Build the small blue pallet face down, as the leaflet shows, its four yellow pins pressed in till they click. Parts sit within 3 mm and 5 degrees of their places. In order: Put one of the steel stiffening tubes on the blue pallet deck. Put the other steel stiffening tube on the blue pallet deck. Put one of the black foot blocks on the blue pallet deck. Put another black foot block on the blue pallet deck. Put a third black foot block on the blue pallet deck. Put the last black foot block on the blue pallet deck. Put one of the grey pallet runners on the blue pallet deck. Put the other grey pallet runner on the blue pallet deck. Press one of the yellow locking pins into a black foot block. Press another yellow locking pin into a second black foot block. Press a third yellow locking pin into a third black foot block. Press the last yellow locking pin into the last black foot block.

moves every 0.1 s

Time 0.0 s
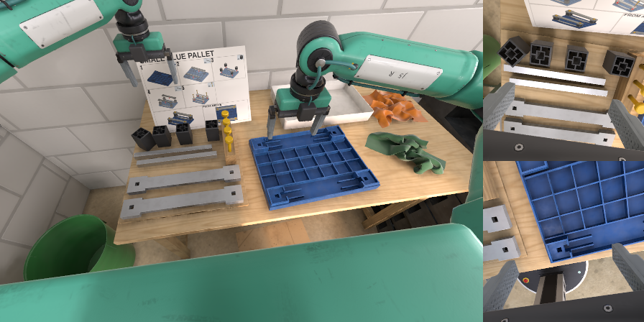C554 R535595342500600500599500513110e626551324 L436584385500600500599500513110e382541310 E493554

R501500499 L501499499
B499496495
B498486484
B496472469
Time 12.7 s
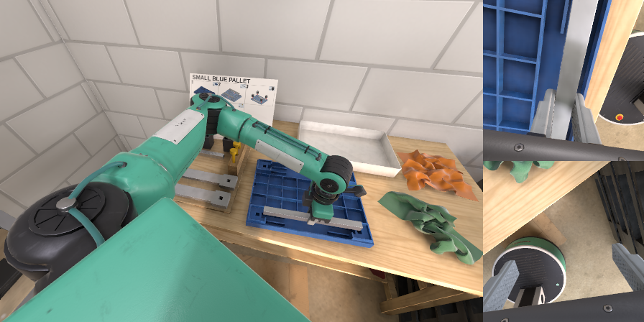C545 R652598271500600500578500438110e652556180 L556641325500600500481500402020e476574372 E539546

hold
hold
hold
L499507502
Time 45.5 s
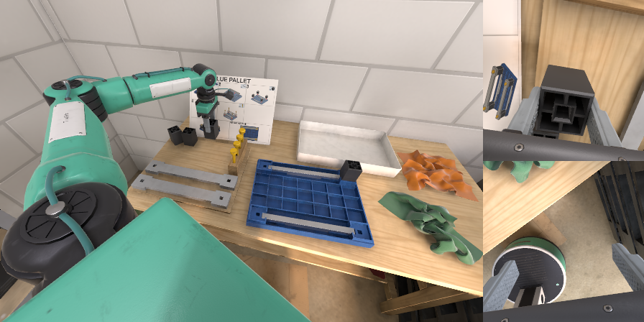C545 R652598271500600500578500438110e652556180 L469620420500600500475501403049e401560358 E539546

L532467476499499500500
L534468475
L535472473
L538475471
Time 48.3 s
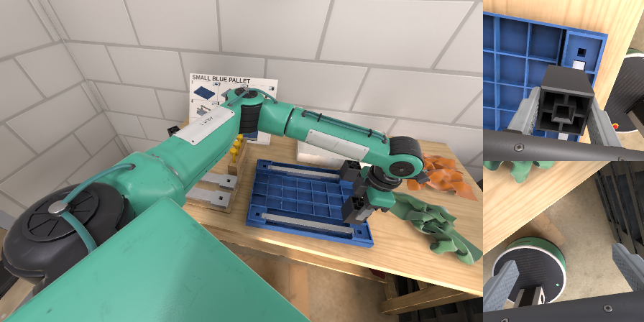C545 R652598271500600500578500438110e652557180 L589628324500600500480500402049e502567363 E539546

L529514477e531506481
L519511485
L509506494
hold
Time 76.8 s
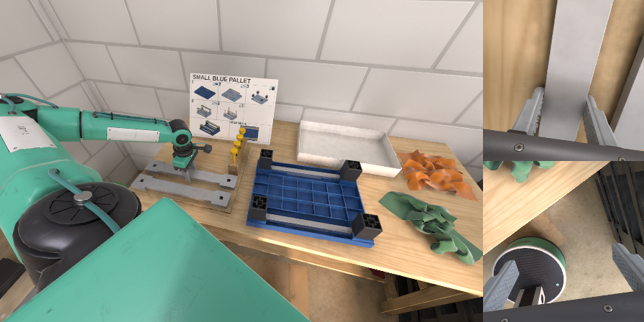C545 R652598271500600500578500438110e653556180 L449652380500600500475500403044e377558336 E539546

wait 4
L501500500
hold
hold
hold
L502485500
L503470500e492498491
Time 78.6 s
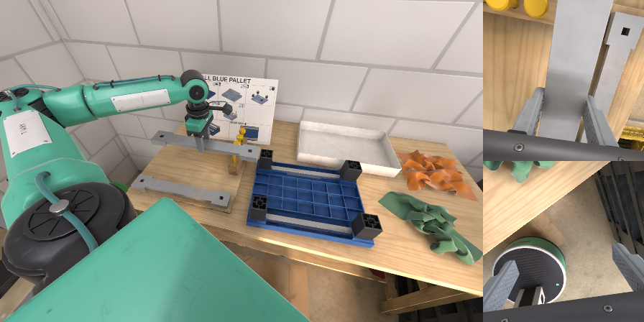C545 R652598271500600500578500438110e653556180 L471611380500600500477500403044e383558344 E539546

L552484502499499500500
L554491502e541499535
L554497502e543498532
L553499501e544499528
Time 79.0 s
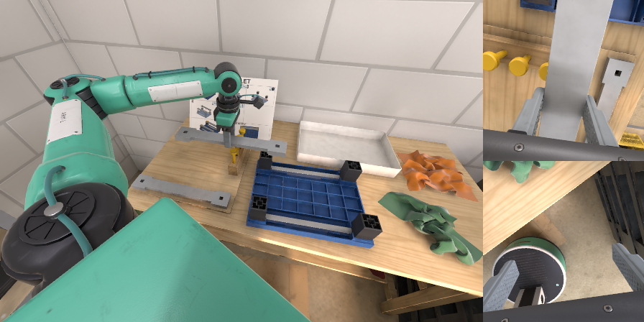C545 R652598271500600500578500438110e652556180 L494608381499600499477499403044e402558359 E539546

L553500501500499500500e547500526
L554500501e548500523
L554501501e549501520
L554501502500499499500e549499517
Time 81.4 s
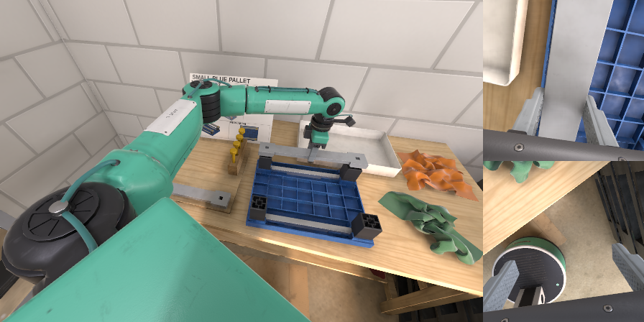C545 R652598271500600500578500438110e652556180 L566626382500600499481499402044e474566373 E539546

L500505501
L500509501
L500510501
L500507501
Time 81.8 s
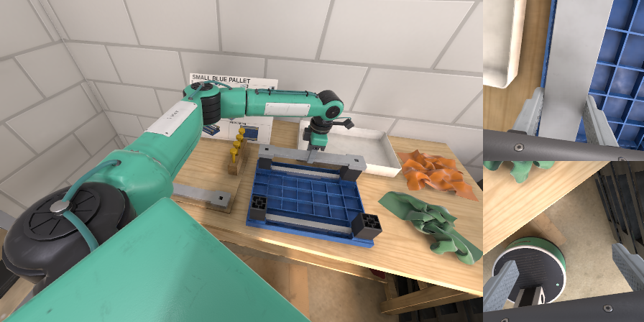C545 R652598271500600500578500438110e652556180 L566628382500600499481499402044e474568373 E539546

L500507501
L500507501
L499505501
hold
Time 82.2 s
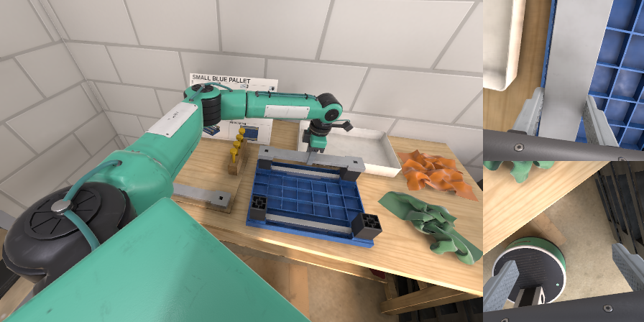C545 R652598271500600500578500438110e652556180 L566630382500600499481499402044e474568373 E539546

hold
L500504500499500500512
hold
hold
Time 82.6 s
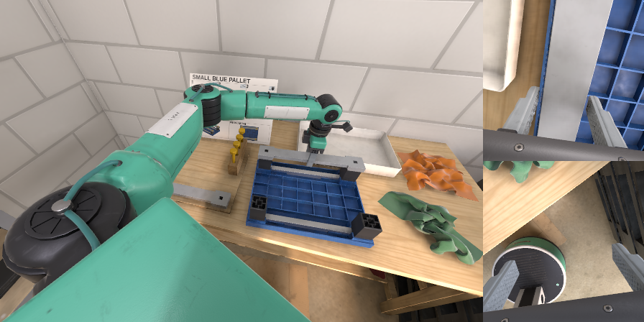C545 R652598271500600500578500438110e652556180 L566631382500600499481499402056e474569373 E539546

L500501501500500500500
L499493501
L498480501
L488473498500500500504
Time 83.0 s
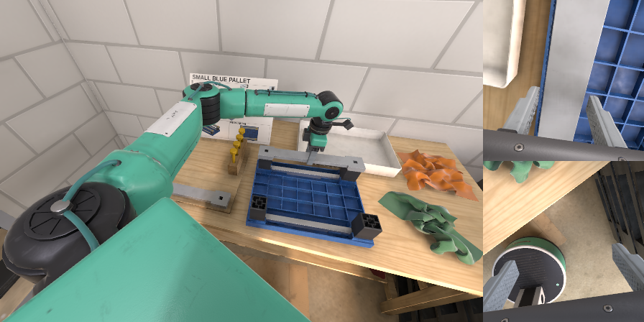C545 R652598271500600500578500438110e652556180 L566627382500600499481499402056e473567373 E539546

L473474493500501500500
L459482490
L452494488e452495503
L449501488499501501500e451495501
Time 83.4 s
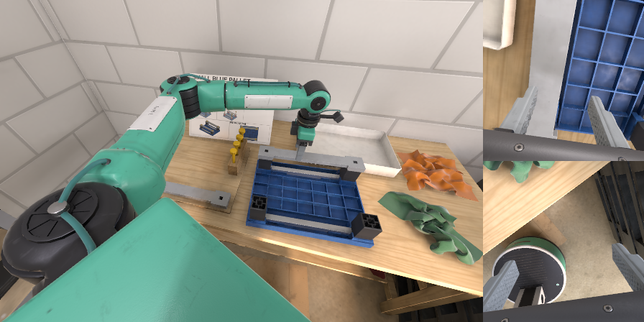C545 R652599271500600500578500438110e652556180 L550619377501600500481500402060e457564375 E539546

Re500501500 L449503487
L449504487
L449503487500501500500
L449506486
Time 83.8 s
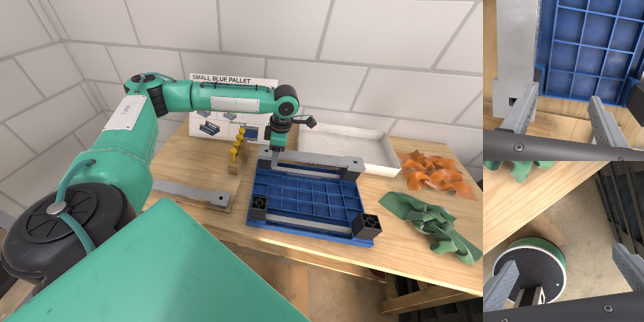C545 R652598271500600500578500438110e652556180 L528620371500600500479500402060e435562373 E539546

L449507487
L450508487499501501500
L450509487
L451510487
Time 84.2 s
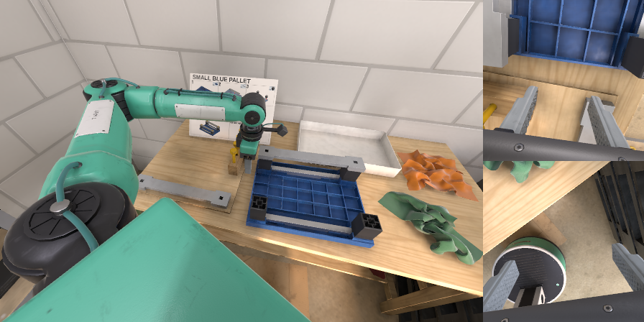C545 R652598271500600500578500438110e652556180 L506622365500600500478500402060e413563365 E539546

L451511487500501500500
L451512487
L450512487499501501500
L452512487499501501500
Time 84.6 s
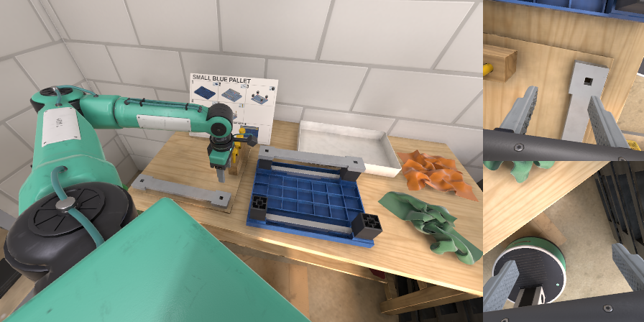C545 R652598271500600500578500438110e652556180 L484627359500600500476500403060e392562352 E539546

L452512487
L459510489
L469508492500501500500
L482505496
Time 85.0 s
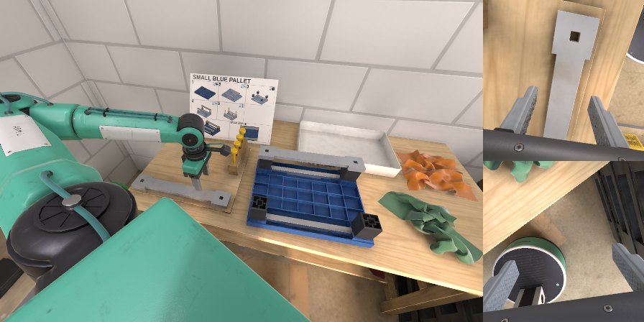C545 R652598271500600500578500438110e653556180 L466631354500600500475500403060e377558337 E539546

L494503499
hold
L501501501
hold
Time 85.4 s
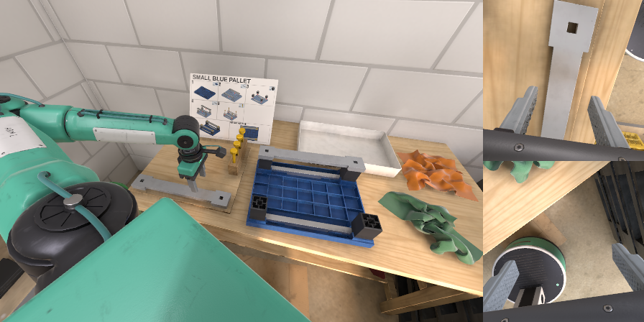C545 R652598271500600500578500438110e652556180 L464632354500600500475500403060e376557335 E539546

L494502502
L485506505
L474511508
L465514510e481493471
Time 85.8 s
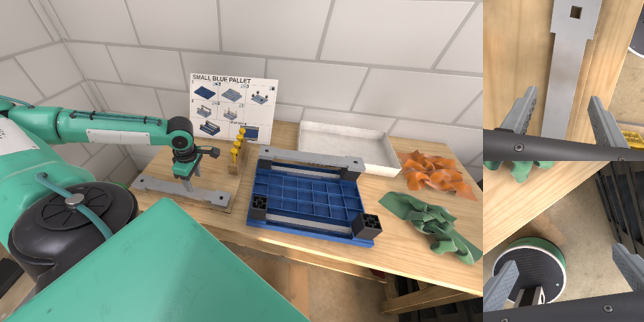C545 R652598271500600500578500438110e652556180 L457634356500600500475500403060e372555330 E539546

L464517510e482495471
L468519509
L476523507
L487526504
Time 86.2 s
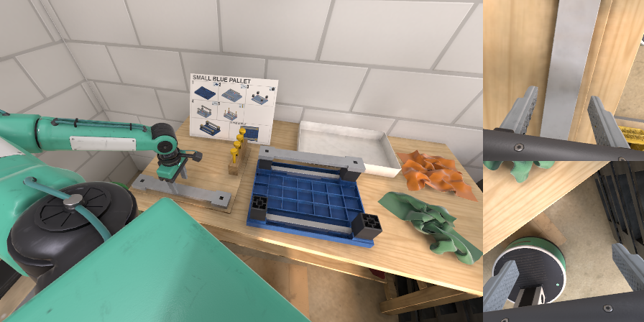C545 R652598271500600500578500438110e653556180 L444643359500600500475500403060e367553321 E539546

L496525503
L499522501
L500514500
L501506500
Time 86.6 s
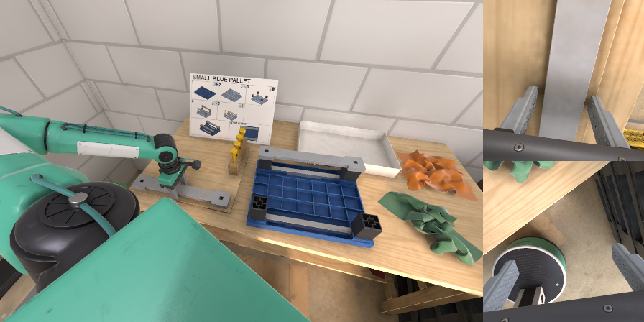C545 R652598271500600500578500438110e653556180 L442652359500600500475500403060e369554324 E539546

hold
hold
L501500501500500500460
L500501501500500500460
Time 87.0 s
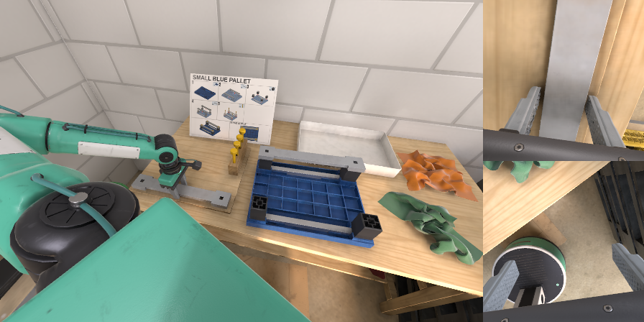C545 R652598271500600500578500438110e653556180 L442652360500600500475500403044e369554324 E539546

L500501500500500500460
L501501500500500501490
L501501500500500501490
L501501501500500500490
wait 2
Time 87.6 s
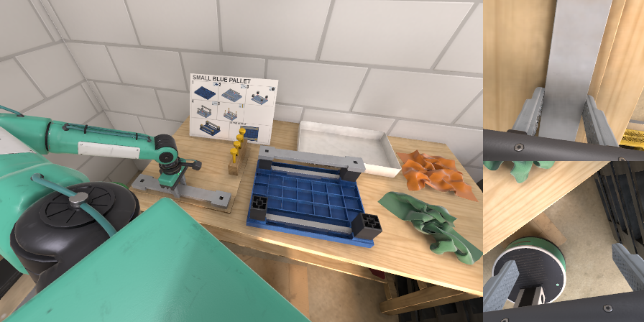C545 R652598271500600500578500438110e653556180 L442652360500600500475500403044e369554324 E539546

hold
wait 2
L501487500
L504472500
L511460497
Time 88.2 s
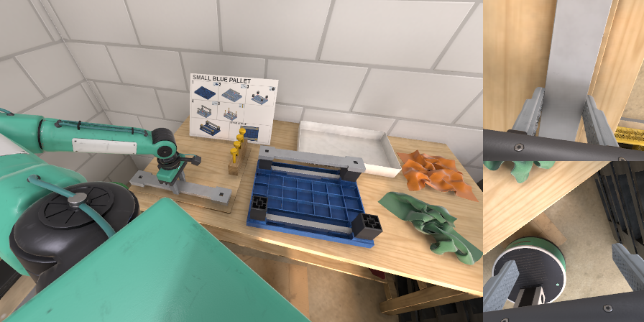C545 R652598271500600500578500438110e653556180 L444644359500600500475500403044e368553322 E539546

L518454495e496503493
L527457493499499500500
L535462491
L540469489
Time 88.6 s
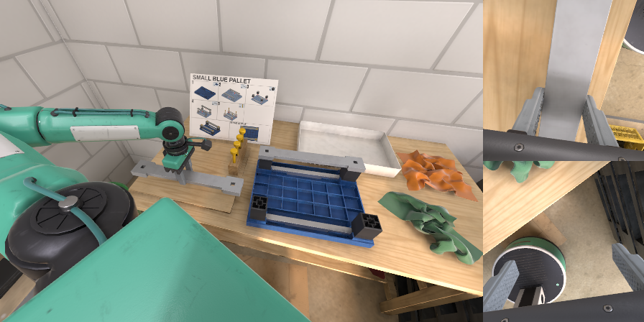C545 R652598271500600500578500438110e653556180 L456626356500600500476500403044e369555324 E539546

L544475488
L547481487500500500500
L549487486
L550492486500499500500
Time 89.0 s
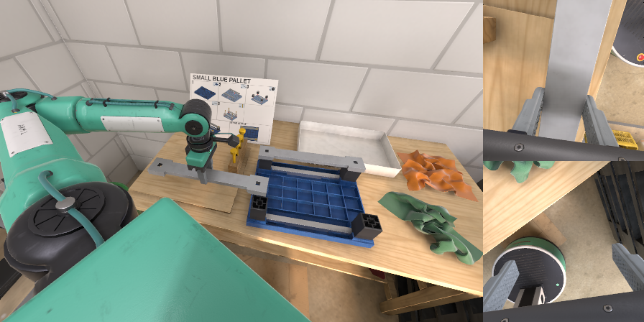C545 R652598271500600500578500438110e653556180 L476618350500600500477500403044e382559342 E539546

L551496485
L551499485e553506542
L551500485
L551500486
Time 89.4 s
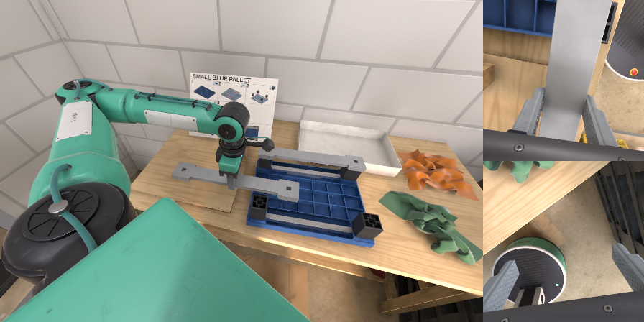C545 R652597271500600500578500438110e652556180 L498617343499600500478500402044e405561361 E539546

L551501485500499500500
L551501485
L550500485
L550500486500500499500
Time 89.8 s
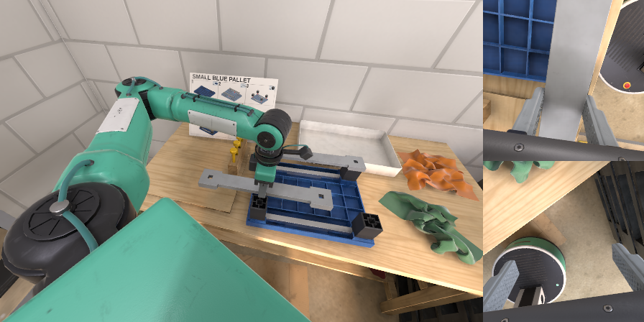C545 R652597271500600500578500438110e652556180 L520617336499600500479500402044e432564372 E539546

L550501486500499499500
L551503486
L551504486e556502502
L549508486e553504498
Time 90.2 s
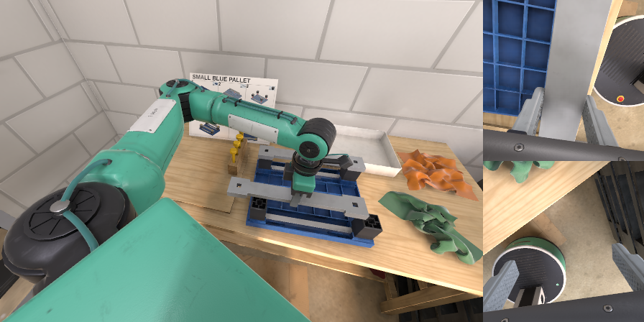C545 R652598271500600500578500438110e652556180 L542619329499600500480500402044e458566375 E539546

L545512487500499499500e548506495
L533516491
L521515495
L509509499
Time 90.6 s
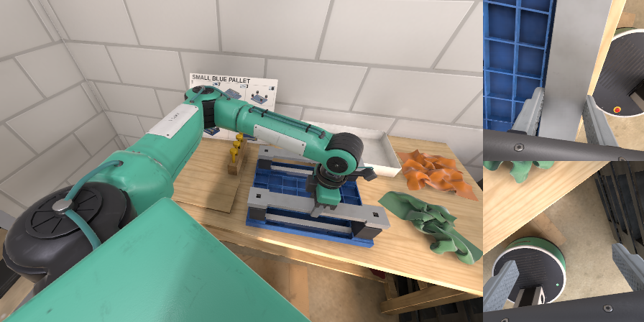C545 R652598271500600500578500438110e652556180 L555625325500600500481500402044e474570373 E539546

L502503501
hold
hold
L500505502
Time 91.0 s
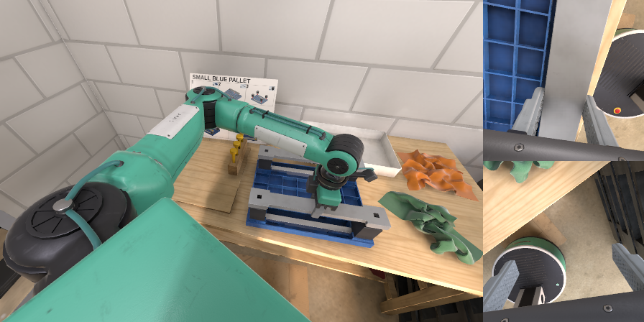C545 R652598271500600500578500438110e652556180 L555625325500600500481500402044e475570372 E539546

L501510502
L501510502
L500507501
L500507501
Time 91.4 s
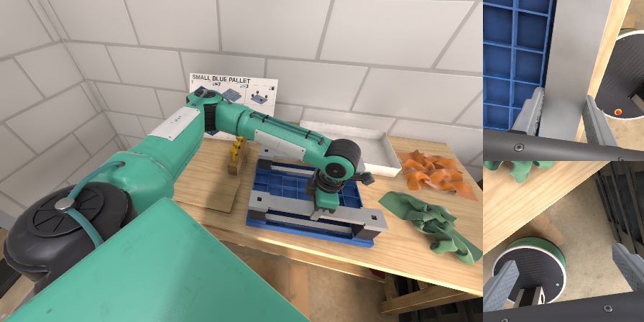C545 R652598271500600500578500438110e652556180 L555629326500600500481500402044e475572372 E539546

L500507501
L500505501
hold
hold
L500504501500500500512
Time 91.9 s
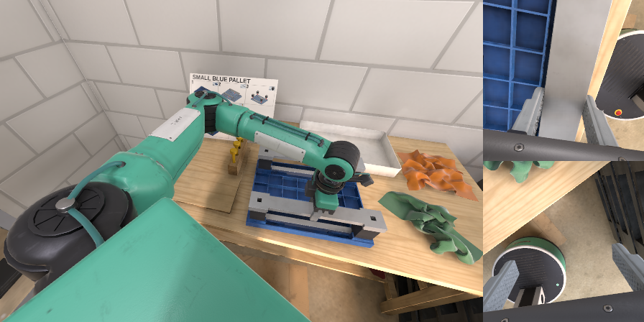C545 R652598271500600500578500438110e652556180 L556630326500600500481500402045e475573372 E539546

hold
hold
hold
L499492502
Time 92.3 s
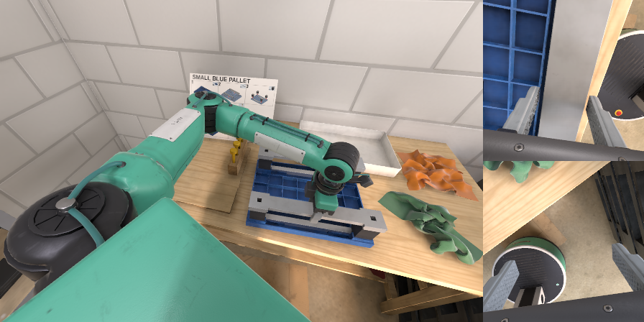C545 R652598271500600500578500438110e652556180 L555630326500600500481500402056e475573372 E539546

L498478504
L494472508500498500490
L488475513500494500500
L483484518500489500500
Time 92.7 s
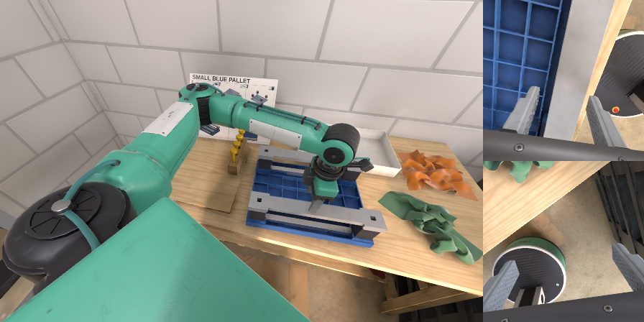C545 R652598271500600500578500438110e652556180 L552619330500600501487501401056e471568373 E539546

L481492521500485500500e474491504
L479498522499482500500
L477500524499481500500
L475500526500482501500
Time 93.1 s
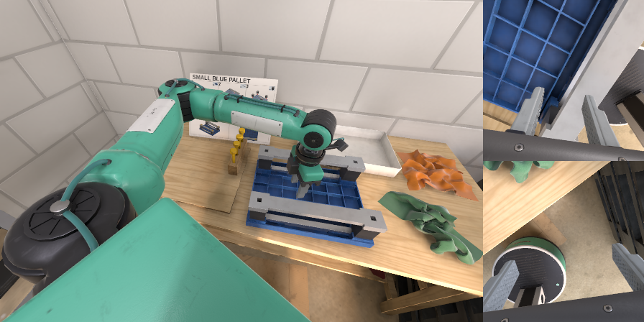C545 R652598271500600500578500438110e652556180 L542618339500600500514500401046e458566375 E539546

L475500528500482501500
L475500528500481500500
L474500527500481500500
L474501527500482500500
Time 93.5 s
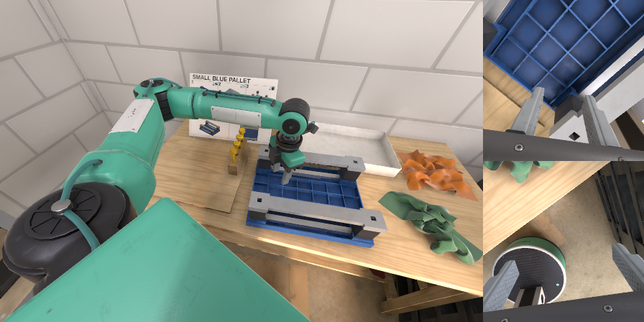C545 R652598271500600500578500438110e652556180 L531617351500600500541500409046e443566374 E539546

L475501527500482500500
L475500527500481501500e471495494
L476500525500482501500e471493494
L478500523500482500500
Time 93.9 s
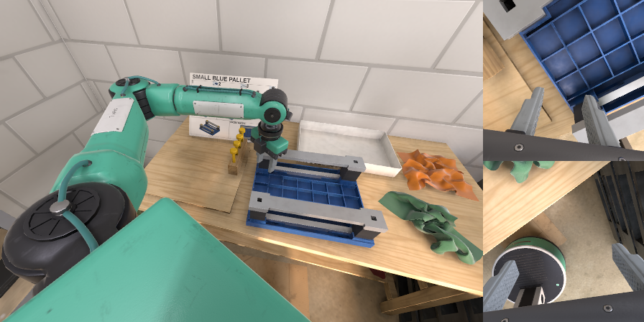C545 R652597271500600500578500438110e652555180 L520616361500600500565500424046e429563371 E539546

L481501521500481500500
L483500519500481500500
L484501517500482501500
L482501520500483501500
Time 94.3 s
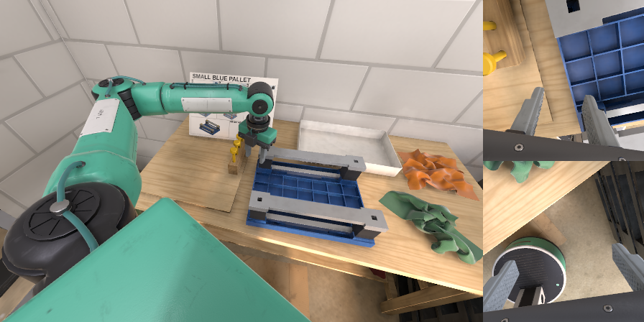C545 R652597271500600500578500438110e652556180 L512616369500600500583500445046e420563368 E539546

L475502527500484500500
L469502532500484500500
L466502535500483500500e474495487
L472503531500485500500e479495489
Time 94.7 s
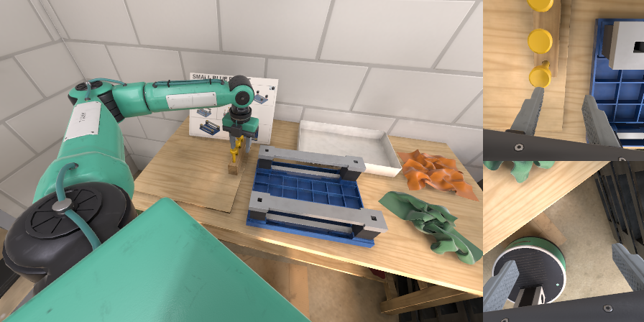C545 R652598271500600500578500438110e652556180 L498617383500600499595500467046e410563363 E539546

L480503523501488500500
L490502512501493501500
L496501505500497501500
L500501502500499500500
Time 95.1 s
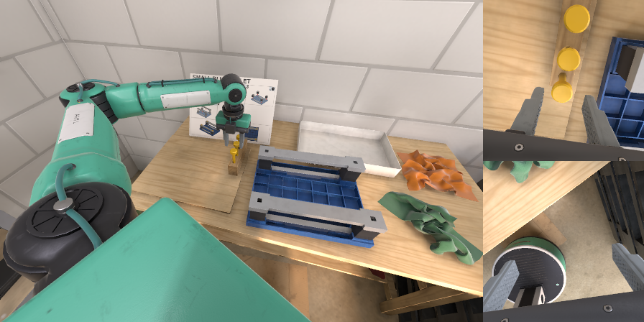C545 R652598271500600500578500438110e652556180 L494618387500600500597500476046e406563361 E539546

hold
hold
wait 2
L502501500
hold
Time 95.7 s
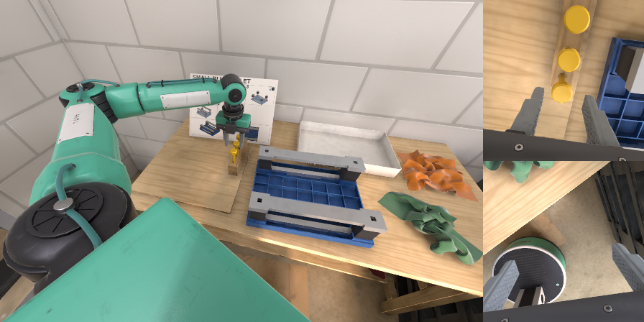C545 R652598271500600500578500438110e652556180 L494618387500600500597500476046e406563361 E539546

hold
hold
L499509499
L497516498
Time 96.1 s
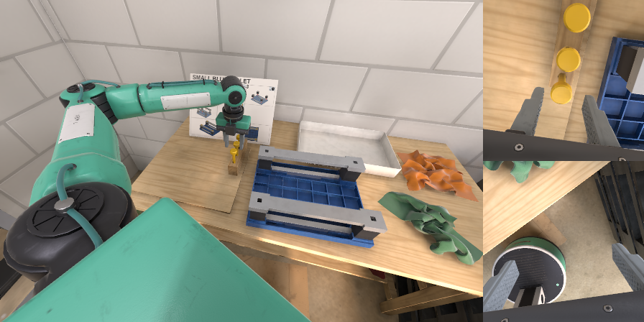C545 R652598271500600500578500438110e652556180 L494620387500600500597500476046e405563361 E539546

L497518499
L499515500
L500510500
hold
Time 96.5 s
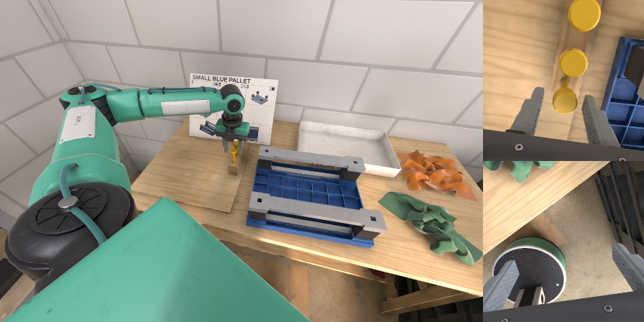C545 R652598271500600500578500438110e652556180 L493626387500600500597500476046e405564361 E539546

hold
L501500501500500500460
L501500501500500500460
L501501501500500500463
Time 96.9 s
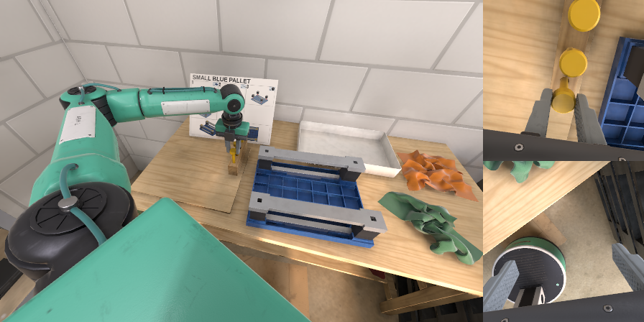C545 R652598271500600500578500438110e652556180 L493625387500600500597500476027e405564361 E539546

hold
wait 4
L501489500
L501476501
L501469501
